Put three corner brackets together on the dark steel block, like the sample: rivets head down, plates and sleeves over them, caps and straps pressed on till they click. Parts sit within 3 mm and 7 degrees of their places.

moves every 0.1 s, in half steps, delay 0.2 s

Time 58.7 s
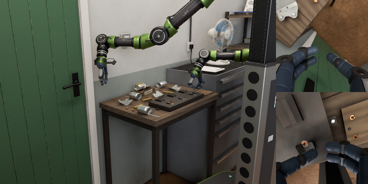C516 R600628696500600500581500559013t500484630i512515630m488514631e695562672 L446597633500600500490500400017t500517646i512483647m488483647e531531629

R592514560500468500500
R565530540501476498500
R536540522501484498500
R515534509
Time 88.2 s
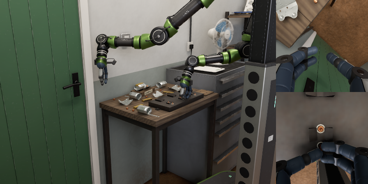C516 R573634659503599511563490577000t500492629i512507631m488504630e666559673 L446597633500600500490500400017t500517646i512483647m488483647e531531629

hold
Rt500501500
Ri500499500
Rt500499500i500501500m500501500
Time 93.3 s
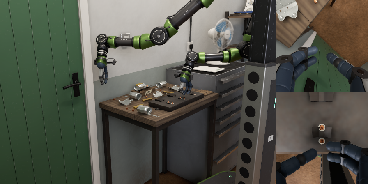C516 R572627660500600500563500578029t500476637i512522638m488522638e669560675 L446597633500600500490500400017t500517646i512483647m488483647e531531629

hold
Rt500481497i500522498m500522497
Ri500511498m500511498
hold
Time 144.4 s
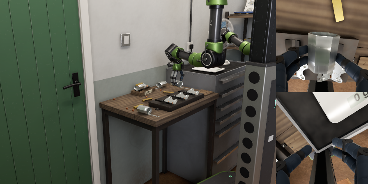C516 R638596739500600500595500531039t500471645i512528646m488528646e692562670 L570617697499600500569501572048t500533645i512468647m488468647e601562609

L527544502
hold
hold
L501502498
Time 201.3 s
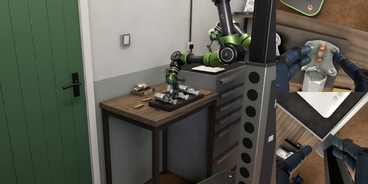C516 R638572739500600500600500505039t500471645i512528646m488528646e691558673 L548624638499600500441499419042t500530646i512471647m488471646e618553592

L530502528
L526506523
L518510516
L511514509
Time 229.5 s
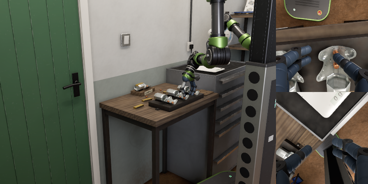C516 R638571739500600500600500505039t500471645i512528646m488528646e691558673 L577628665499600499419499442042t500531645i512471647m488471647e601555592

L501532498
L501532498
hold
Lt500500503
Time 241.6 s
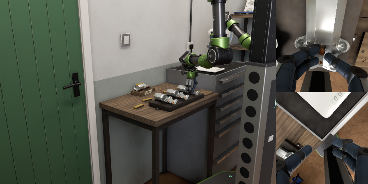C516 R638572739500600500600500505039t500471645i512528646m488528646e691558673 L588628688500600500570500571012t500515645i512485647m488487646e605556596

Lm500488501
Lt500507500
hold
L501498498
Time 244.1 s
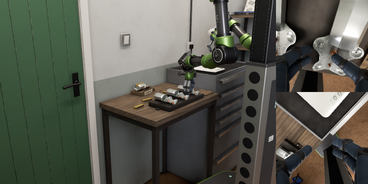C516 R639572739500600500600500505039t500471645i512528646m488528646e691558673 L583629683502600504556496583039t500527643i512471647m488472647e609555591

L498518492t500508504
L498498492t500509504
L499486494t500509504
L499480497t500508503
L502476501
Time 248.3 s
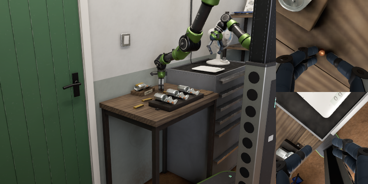C516 R638572739500600500600500505039t500471645i512528646m488528646e691558673 L540639739500600501515499599016t500517645i512484646m488483646e576545653

Lt500501500
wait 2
Lt500496500i500504500m500504500
hold
Li500505500
Lt500499500i500501500m500501500
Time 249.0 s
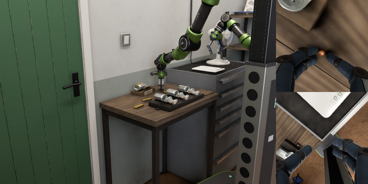C516 R638572739500600500600500505039t500471645i512528646m488528646e691558673 L540639739500600501515499599014t500516645i512485646m488485646e576545653

Lt500497499i500502499m500502499
hold
hold
Lm500501500
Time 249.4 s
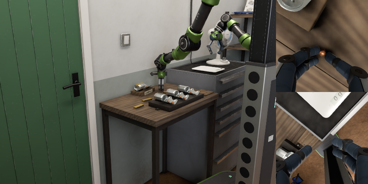C516 R638572739500600500600500505039t500471645i512528646m488528646e691558673 L540639739500600501515499599009t500513645i512488646m488487646e576545653

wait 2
L502498497
L502494497
L501488498
L501478498i500502500
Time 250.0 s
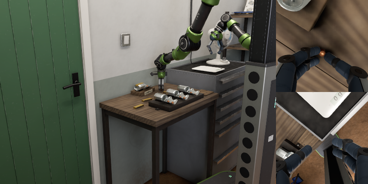C516 R638572739500600500600500505039t500471645i512528646m488528646e691558673 L540639739500600501515499599007t500513645i512488646m488489646e576545653

L507464493500502500500
L514448485500504500500
L526430474500508500500
L540418459500512500500
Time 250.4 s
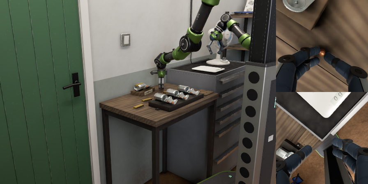C516 R638572739500600500600500505039t500471645i512528646m488528646e691558673 L541635739500600501515499599007t500512645i512488646m488489646e578548649

L561420436500516500500
L579432415500518500500
L593452400498518499500
L600468392498520499500
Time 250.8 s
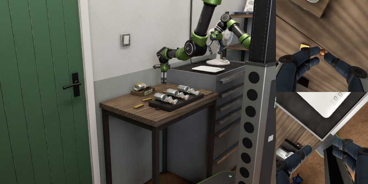C516 R638572739500600500600500505039t500471645i512528646m488528646e691558673 L548622731500600501523499597007t500512645i512488646m488489646e586554635

L602482389498520499500i500502499
L603492387498520499500
L603498387500520500500
L602500389500520500500
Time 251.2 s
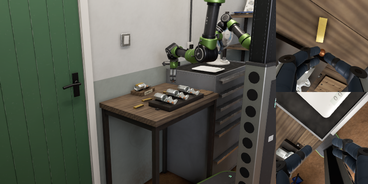C516 R638572739500600500600500505039t500471645i512528646m488528646e691558673 L565616713499600501534499594007t500512645i512488646m488489646e597558615

L598502391500520500500
L594504398498518499500
L583510408499516497500
L570518421499514497500
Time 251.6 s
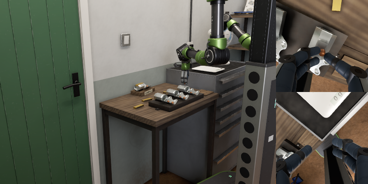C516 R638572739500600500600500505039t500471645i512528646m488528646e691558673 L582616695499600501545500590007t500512645i512488646m488489646e605556595

L546532449501510498500
L524542473500508500500
L509536489
hold
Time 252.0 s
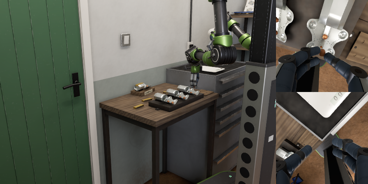C516 R638572739500600500600500505039t500471645i512528646m488528646e691558673 L594620683500600501551499586007t500512645i512488646m488489646e606553584

hold
hold
hold
L500506500498500499500
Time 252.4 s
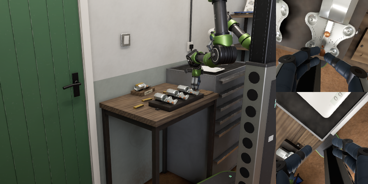C516 R638572739500600500600500505039t500471645i512528646m488528646e691558673 L594624682500600501553500585007t500512645i512488646m488489646e606553584

L499512502
L500518504
L499518502i500502499
L500516500
L501514498
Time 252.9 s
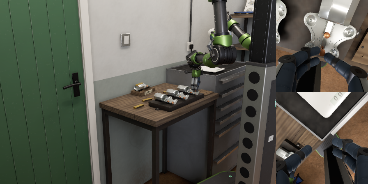C516 R638572739500600500600500505039t500471645i512528646m488528646e691558673 L594626683500600500553500585007t500512645i512488646m488489646e605554586

L501512498
L501510498
hold
hold
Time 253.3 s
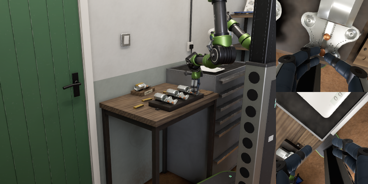C516 R638572739500600500600500505039t500471645i512528646m488528646e691558673 L594629683500600500553500585007t500512645i512489646m488489646e605554586

hold
hold
Li500501500
L501498498t500501500i500501500
L501494498t500502500i500498500m500498500
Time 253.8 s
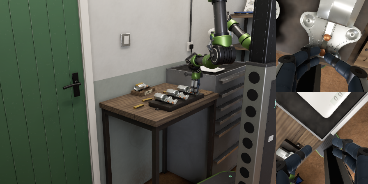C516 R638572739500600500600500505039t500471645i512528646m488528646e691558673 L594629683500600500553500585007t500512645i512488646m488489646e605554586

L501490498t500503500i500497500m500497500
L501486498t500504500i500495500m500495500
L501484498t500508500i500491500m500491500
L501480498t500514501i500486501m500486501
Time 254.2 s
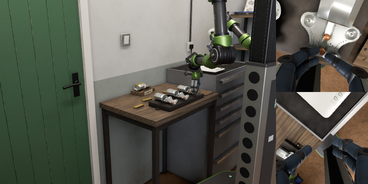C516 R638572739500600500600500505039t500471645i512528646m488528646e691558673 L594628683500600500553500585012t500515645i512486646m488486646e605554586

L501478498m500487501
L501484498t500509500i500491500
Lt500504500
hold
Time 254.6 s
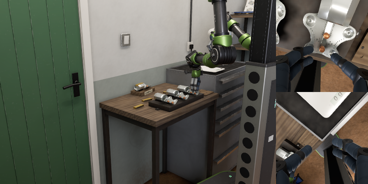C516 R638572739500600500600500505039t500471645i512528646m488528646e691558673 L594625683500600500553500585038t500528645i512473647m488473647e606553585

hold
hold
L493498489
L483498478
L477500469
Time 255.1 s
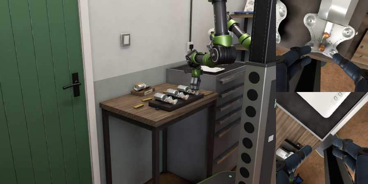C516 R638572739500600500600500505039t500471645i512528646m488528646e691558673 L593624682500600500553500585042t500530645i512471646m488471647e606553585

L477502469
L483506475
L489512484
L494518491
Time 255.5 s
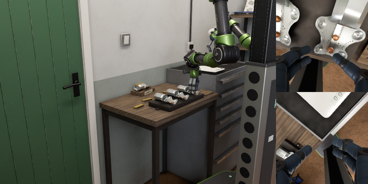C516 R638572739500600500600500505039t500471645i512528646m488528646e691558673 L590625678500600500553500585042t500530645i512471646m488471647e609552583

L498522496
L499526497
L501530498
L500534496
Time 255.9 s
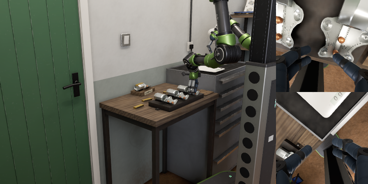C516 R638572739500600500600500505039t500471645i512528646m488528646e691558673 L589628677500600500553500585041t500530645i512471646m488471647e610552584

L499536494
Lt500504503
L498534492t500506504
Lt500507504
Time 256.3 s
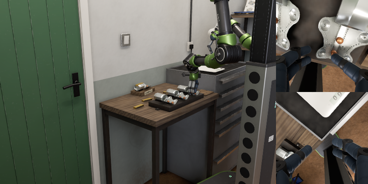C516 R639571739500600500600500505039t500471645i512528646m488528646e691557673 L589629678501600503553496585038t500526643i512471646m488471647e610552584

Lt500508505
Lt500509505
Lt500510505
L496522491t500511505
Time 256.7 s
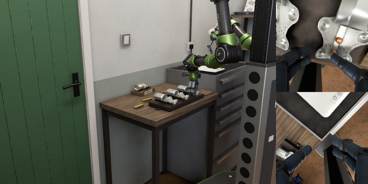C516 R639572739500600500600500505039t500471645i512528646m488528646e691558673 L589629678502600504553495585037t500525643i512471646m488471647e611552584

L496500491t500512505
L498486492t500512505
L499480497t500511503
L502478501
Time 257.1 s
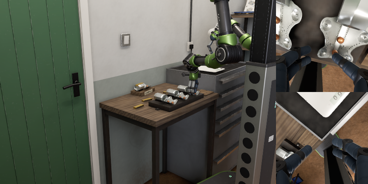C516 R638572739500600500600500505039t500471645i512528646m488528646e691558673 L589627676501600502553498585044t500532647i512471646m488471647e611552583

L502478501t500496498
L502484497t500493497
Lt500493497
Lt500496498
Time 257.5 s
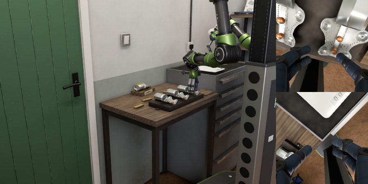C516 R638571739500600500600500505039t500471645i512528646m488528646e690558673 L589624677500600500553500585046t500534647i512471646m488471647e610552583

hold
L500498500
hold
L498496499500498500500t500496500i500504500m500504500
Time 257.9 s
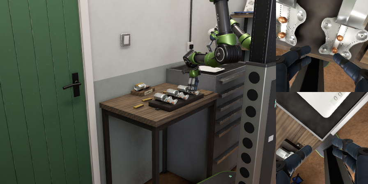C516 R638571739500600500600500505039t500471645i512528646m488528646e691558673 L589624677500600500553500585042t500530645i512471646m488471647e610552583

L487478499500490500500t500495500i500505500m500505500
L465460500500482500500
L431454502500468500500t500496499m500503499
L400460502500458500500t500488497i500509498m500510498
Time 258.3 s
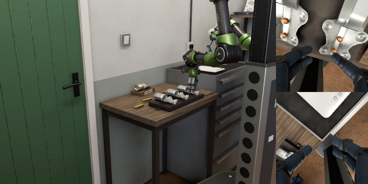C516 R638572739500600500600500505039t500471645i512528646m488528646e691558673 L586621677500600500548500587034t500526645i512475646m488475647e611552583

L376474503500450500500t500496499i500503499m500503499
L362484502500446500500t500502501i500499501m500498501
L356492505499444502500i500496501
L354496504499444502500
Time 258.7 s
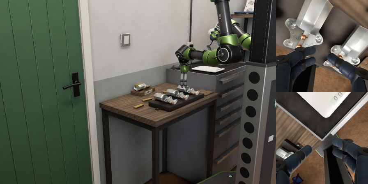C516 R638572739500600500600500505039t500471645i512528646m488528646e691558673 L567615677501600500523499597024t500520644i512479646m488480646e615554591

L352498503499444502500i500499500
L352500503499444502500
L352504503499442502500
L357510503499442502500
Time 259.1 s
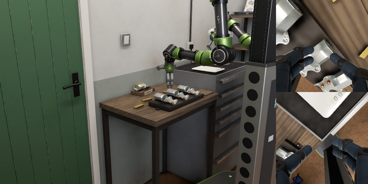C516 R638572739500600500600500505039t500471645i512528646m488528646e691558673 L542615678501600500490500599031t500524645i512476646m488476647e608557604

L364522503501446503500
L377536504501448503500
L412556502499454502500
L450572502499460502500
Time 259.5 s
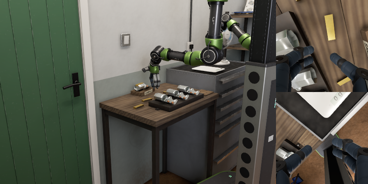C516 R638572739500600500600500505039t500471645i512528646m488528646e691558673 L518618679501600500458500591031t500525645i512476646m488476647e596558614

L481576500499472502500
L497566501501482503500
L503542499501490503500
L503520499
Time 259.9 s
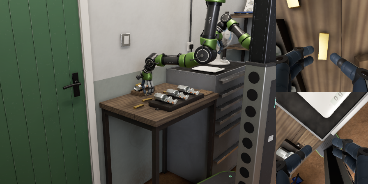C516 R638572739500600500600500505039t500471645i512528646m488528646e691558673 L511631679501600500441501581031t500525645i512476646m488476647e591557617

hold
hold
hold
L500510500499502502500
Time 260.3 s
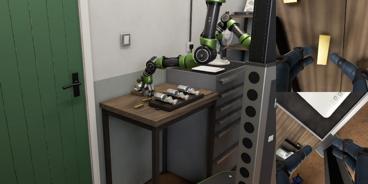C516 R638572739500600500600500505039t500471645i512528646m488528646e691558673 L511633679501600500440500580031t500525645i512476646m488476647e591557617

L500520500
L499526502
L500524500
L500520500
L501514498
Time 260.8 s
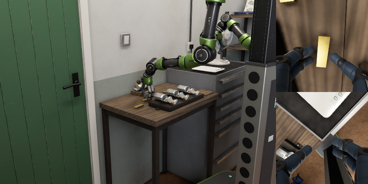C516 R638572739500600500600500505039t500471645i512528646m488528646e691558673 L511637679500600500440500580031t500525645i512476646m488476647e590557618

hold
hold
hold
hold
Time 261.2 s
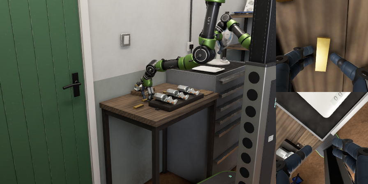C516 R638572739500600500600500505039t500471645i512528646m488528646e691558673 L511639679500600500440500580031t500525645i512476646m488476647e590557619

Lt500496500i500505500m500505500
hold
Lt500495500
Lt500495500i500505500m500505500
Li500505500m500505500
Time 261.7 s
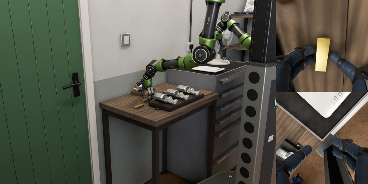C516 R638572739500600500600500505039t500471645i512528646m488528646e691558673 L511639679500600500440500580026t500522645i512480646m488479647e590557619

Lt500495500m500505500
Lt500499500i500501500m500501500
Lt500496499i500502499m500502499
Lt500495498i500503499
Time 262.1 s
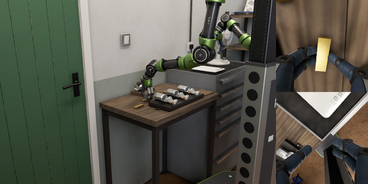C516 R638572739500600500600500505039t500471645i512528646m488528646e691558673 L511638679500600500440500580020t500520646i512483647m488482647e590557619

Lt500494498i500504499m500504499
hold
hold
L504500498
